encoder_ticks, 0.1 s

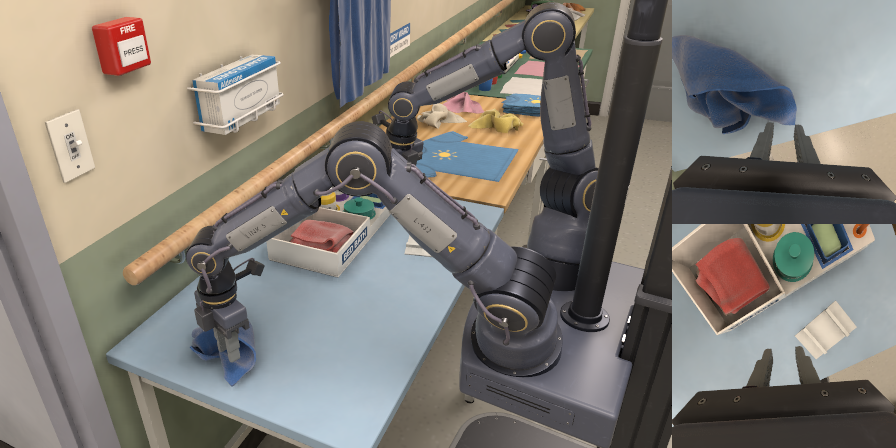R joints -54 28 -43 103 -5 54 37, 448 -116 193, 13 -3 -99, -33 -94 -2, 31. L joints 4 43 -29 76 2 56 -133, 526 414 71, 0 0 -100, -95 30 0, 28. Torso joints 451. Base. Camera -128 1002 830, 48 -72 -50, -84 -53 -4
1428,2368,1564,3217,1990,2663,2467,31,2094,2537,1716,2911,2066,2689,533,28,451,0,0,2048

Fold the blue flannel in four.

1427,2331,1584,3259,1957,2625,2391,34,2100,2537,1722,2909,2062,2689,512,28,451,0,0,2048
